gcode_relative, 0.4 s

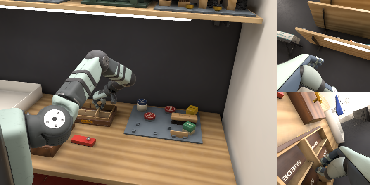R 498 -479 848, 23 -9 -97, 57 82 6, 0, tips 12 31 104, 20 44 106, 5 45 105, -9 35 48. L 541 140 1187, 17 -97 -14, -91 -10 -41, 81, tips 13 10 103, 18 -89 104, 3 -89 105, -11 -90 102. Base. Camera -624 -150 1496, 81 -40 -43, -42 -91 4

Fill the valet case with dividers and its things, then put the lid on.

T1 G91 G1 X-0.4 Y0.1 Z-12.2 A0.0 B0.0 C-0.5 S0.0
T2 G91 G1 X0.3 Y-0.1 Z-0.1
